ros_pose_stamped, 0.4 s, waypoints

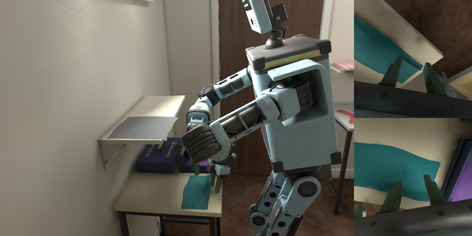R 376 21 73, 5 2 -100, 41 -91 0, 42. L 279 148 72, 19 9 -98, -46 89 0, 43. Base. Camera 230 1091 751, 18 -92 -35, -98 -17 -8
right_pose: {position: {x: 0.3760, y: 0.0213, z: 0.0735}, orientation: {x: -0.978, y: -0.207, z: -0.028, w: 0.005}}
right_gripper: {position: 0.0424}
left_pose: {position: {x: 0.2794, y: 0.1482, z: 0.0721}, orientation: {x: -0.235, y: 0.966, z: 0.023, w: 0.104}}
left_gripper: {position: 0.0427}
base: {forward: 0.0000, left: 0.0000, turn_left: 0.000}

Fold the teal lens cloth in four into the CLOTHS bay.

right_pose: {position: {x: 0.3893, y: 0.0646, z: 0.0643}, orientation: {x: -0.999, y: -0.053, z: -0.007, w: 0.006}}
right_gripper: {position: 0.0464}
left_pose: {position: {x: 0.2949, y: 0.1043, z: 0.0637}, orientation: {x: -0.067, y: 0.989, z: 0.010, w: 0.130}}
left_gripper: {position: 0.0457}
